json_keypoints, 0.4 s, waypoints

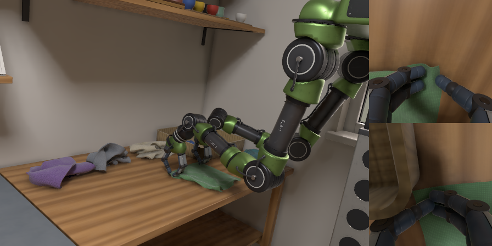R 579 -13 14, 0 -8 -100, -100 2 0, 0, tips 0 -3 138, 12 7 142, -12 8 142. L 558 195 15, -1 -1 -100, 99 17 -1, 14, tips 0 15 143, 12 -16 145, -12 -16 145. Base. Camera -283 1156 533, 63 -74 -23, -74 -66 13
{"right": {"points": [579.3, -3.2, 133.8, 589.0, -13.1, 14.2, 569.0, -12.7, 14.2], "thumb": [0.0, -3.2, 138.1], "index": [11.5, 6.8, 142.0], "middle": [-11.5, 8.0, 142.1]}, "left": {"points": [558.4, 195.4, 135.3, 574.4, 197.6, 15.2, 540.7, 191.8, 15.5], "thumb": [0.0, 15.4, 143.0], "index": [11.5, -15.8, 144.7], "middle": [-11.5, -15.9, 145.0]}, "base": [0.0, 0.0, 0.000]}

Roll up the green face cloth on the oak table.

{"right": {"points": [574.7, -3.2, 132.5, 589.0, -13.2, 12.9, 560.0, -12.6, 12.9], "thumb": [0.0, -14.6, 144.5], "index": [11.5, 13.9, 146.3], "middle": [-11.5, 14.3, 146.1]}, "left": {"points": [552.7, 194.6, 132.0, 561.6, 195.6, 11.9, 541.9, 192.2, 12.1], "thumb": [0.0, -4.6, 134.0], "index": [11.5, 2.2, 138.9], "middle": [-11.5, 2.3, 139.1]}, "base": [0.0, -0.1, 0.000]}
